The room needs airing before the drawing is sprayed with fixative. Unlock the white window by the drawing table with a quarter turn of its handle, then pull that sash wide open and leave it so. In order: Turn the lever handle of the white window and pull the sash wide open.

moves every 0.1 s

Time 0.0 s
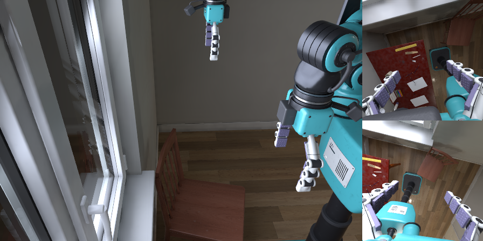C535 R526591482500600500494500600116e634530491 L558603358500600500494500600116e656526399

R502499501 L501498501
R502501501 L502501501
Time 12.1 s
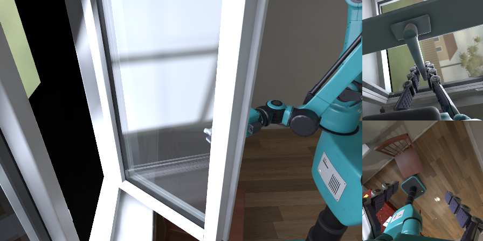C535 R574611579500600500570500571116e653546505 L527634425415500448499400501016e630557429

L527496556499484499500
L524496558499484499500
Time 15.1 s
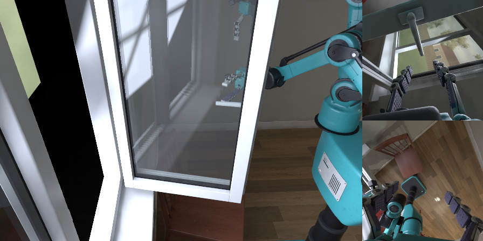C535 R574611579500600500570500571116e653546505 L544634490439500421497400502058e631581465

hold
hold
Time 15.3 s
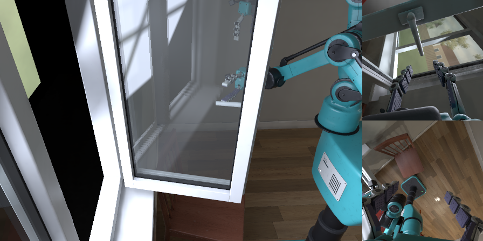C535 R574611579500600500570500571116e653546505 L544634490439500421497400502058e631581465

hold
hold
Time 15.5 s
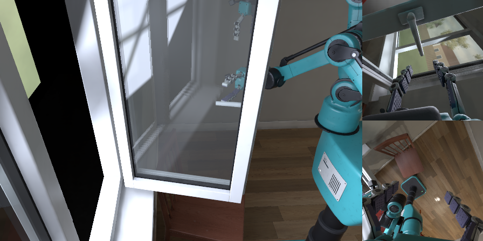C535 R574611579500600500570500571116e653546505 L544634490439500421497400502058e631581465

hold
hold
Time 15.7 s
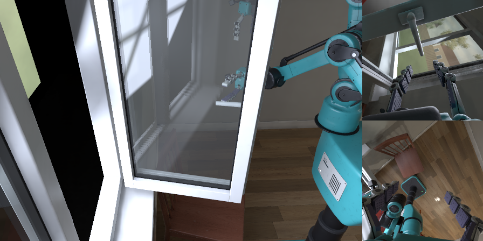C535 R574611579500600500570500571116e653546505 L544634490439500421497400502058e631581465

hold
hold
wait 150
done
